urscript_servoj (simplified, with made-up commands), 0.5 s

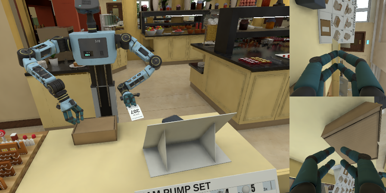R joints 84 33 -109 83 94 -42 -105, 558 -78 947, 21 39 -90, -88 47 0, 13, tips 18 -15 131, 19 14 131, -19 14 131, -19 -15 131. L joints 39 53 -98 114 -46 -87 -64, 476 239 963, 96 23 -14, 14 1 99, 0, tips 19 6 130, 19 -4 130, -19 -5 130, -19 5 131. Torso joints 810. Base. Camera 1434 211 1491, -89 10 -44, 13 99 -3
right: servoj([1.4652, 0.5807, -1.8979, 1.4495, 1.6451, -0.7335, -1.8334])
right: rq_move(226)
right: set_thumb([0.018, -0.015, 0.131])
right: set_index([0.019, 0.014, 0.131])
right: set_middle([-0.019, 0.014, 0.131])
right: set_ring([-0.019, -0.015, 0.131])
left: servoj([0.6886, 0.9311, -1.7148, 1.9971, -0.7962, -1.5140, -1.1254])
left: rq_move(255)
left: set_thumb([0.019, 0.006, 0.130])
left: set_index([0.019, -0.004, 0.130])
left: set_middle([-0.019, -0.005, 0.130])
left: set_ring([-0.019, 0.005, 0.131])
set_torso([0.810])
set_base([0.000, 0.000, 0.0000])

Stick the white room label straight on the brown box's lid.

right: servoj([1.4659, 0.5816, -1.8978, 1.4510, 1.6451, -0.7336, -1.8330])
right: rq_move(225)
right: set_index([0.019, 0.015, 0.131])
right: set_middle([-0.019, 0.015, 0.131])
right: set_ring([-0.019, -0.014, 0.131])
left: servoj([0.7044, 0.5839, -1.6981, 1.9332, -0.6880, -1.5635, -1.3404])
left: set_thumb([0.019, -0.013, 0.118])
left: set_index([0.019, 0.025, 0.109])
left: set_middle([-0.019, 0.025, 0.108])
left: set_ring([-0.019, -0.026, 0.108])
set_base([0.000, 0.000, 0.0003])
